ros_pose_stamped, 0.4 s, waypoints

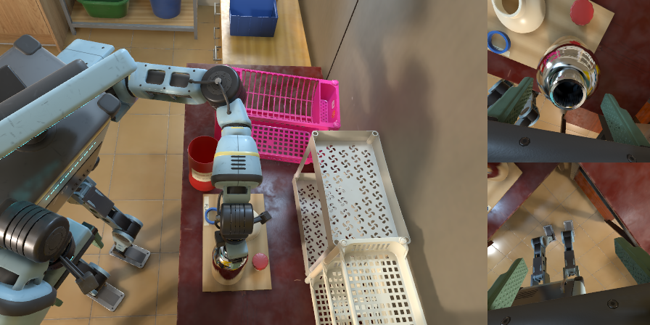R 320 -176 485, 0 0 -100, 0 -100 0, 110. L 537 75 239, 0 1 -100, 63 -78 -1, 86. Base. Camera 627 -236 1211, -15 50 -85, 90 43 9
right_pose: {position: {x: 0.3202, y: -0.1757, z: 0.4852}, orientation: {x: -1.000, y: 0.000, z: 0.000, w: 0.000}}
right_gripper: {position: 0.1100}
left_pose: {position: {x: 0.5365, y: 0.0751, z: 0.2393}, orientation: {x: -0.943, y: -0.333, z: 0.000, w: 0.003}}
left_gripper: {position: 0.0864}
base: {forward: 0.0000, left: 0.0000, turn_left: 0.000}

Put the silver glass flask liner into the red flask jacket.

right_pose: {position: {x: 0.3203, y: -0.1758, z: 0.4852}, orientation: {x: -1.000, y: 0.000, z: 0.000, w: 0.000}}
left_pose: {position: {x: 0.5354, y: 0.0749, z: 0.2230}, orientation: {x: -0.943, y: -0.332, z: 0.000, w: 0.004}}
base: {forward: -0.0001, left: 0.0001, turn_left: 0.000}
